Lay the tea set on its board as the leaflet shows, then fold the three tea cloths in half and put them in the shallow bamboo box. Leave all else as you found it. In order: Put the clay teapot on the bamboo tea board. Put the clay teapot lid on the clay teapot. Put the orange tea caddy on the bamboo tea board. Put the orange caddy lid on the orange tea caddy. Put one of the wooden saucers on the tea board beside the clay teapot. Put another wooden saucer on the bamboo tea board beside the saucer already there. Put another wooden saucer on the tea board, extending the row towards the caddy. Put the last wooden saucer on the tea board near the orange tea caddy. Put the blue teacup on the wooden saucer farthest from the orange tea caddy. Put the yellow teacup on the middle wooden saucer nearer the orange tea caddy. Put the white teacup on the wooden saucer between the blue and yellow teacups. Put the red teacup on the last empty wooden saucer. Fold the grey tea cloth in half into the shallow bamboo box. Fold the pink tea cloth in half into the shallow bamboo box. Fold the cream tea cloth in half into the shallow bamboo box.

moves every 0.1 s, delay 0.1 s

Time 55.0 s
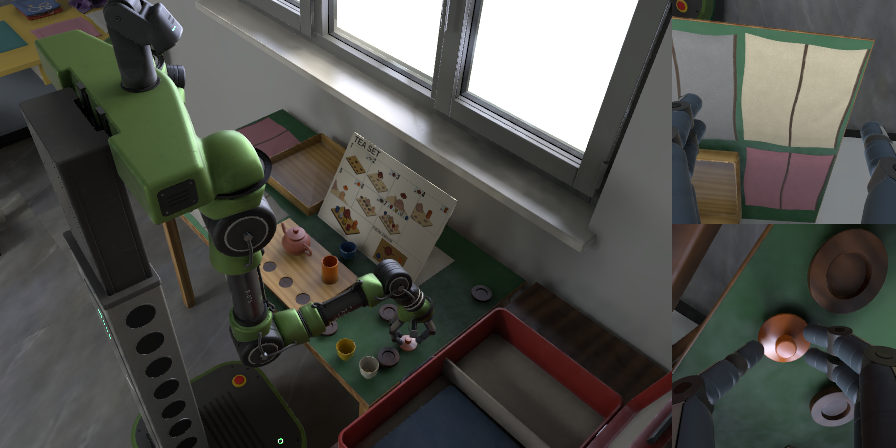C544 R544830482495600500400495507033t500475645i512524647m488525647e451783448 L366782646500600500435500576126t500575645i512426647m488426647e383778565

hold
R500500499
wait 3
Rt500503500i500496500m500495499
Rt500504500i500495500m500494499
Ri500495500m500494500
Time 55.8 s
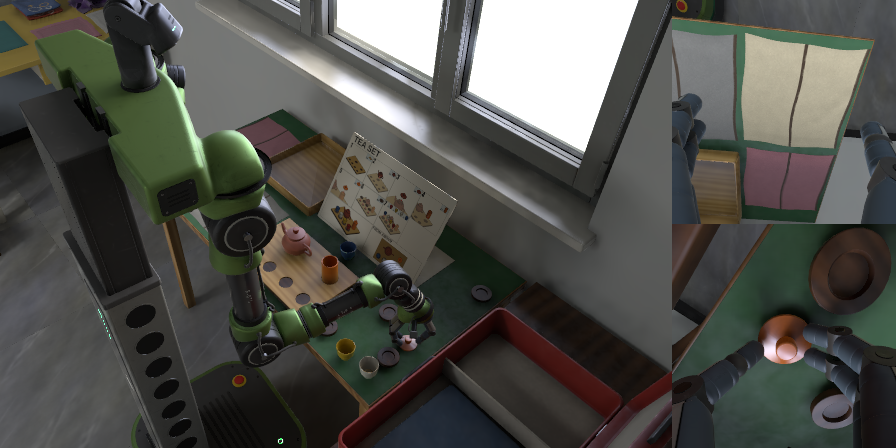C544 R544830482495600500400495507029t500476645i512522647m488522647e451783448 L366782646500600500435500576126t500575645i512426647m488426647e383778565

Rt500504500i500495500m500495500
Rt500504500i500495500m500495500
Rt500504501i500495500m500495500
Rt500504500i500495500m500495500
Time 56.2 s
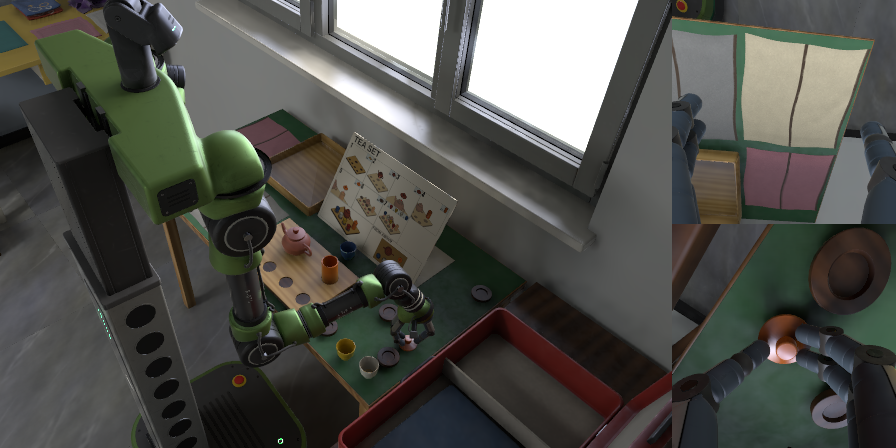C544 R544830482495600500400495507018t500481645i512516647m488516647e451783448 L366782646500600500435500576126t500575645i512426647m488426647e383778565

Rt500504500i500495500m500495500
Rt500505500i500495500m500495500
Rt500500501i500495500m500498500
Rt500499500i500497500m500500499
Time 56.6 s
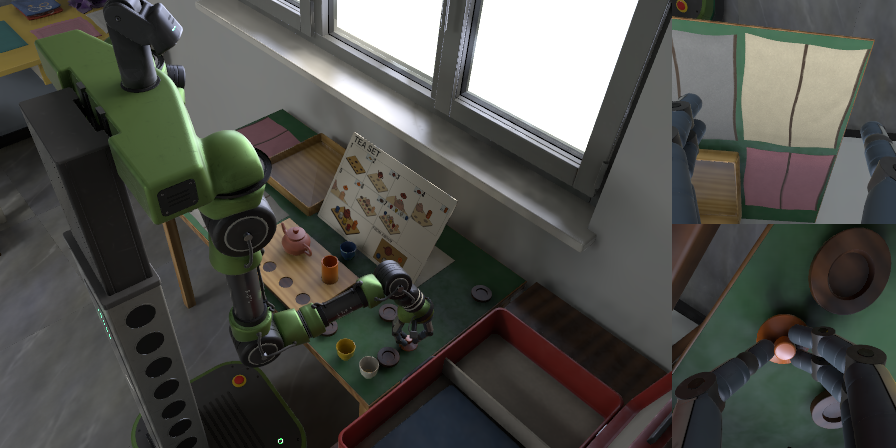C544 R544830482495600500400495507010t500484646i512511647m488512647e451783448 L366782646500600500435500576126t500575645i512426647m488426647e383778565

Rt500504498i500498498m500496498
Rt500508497i500496498m500494498
Ri500497498
hold
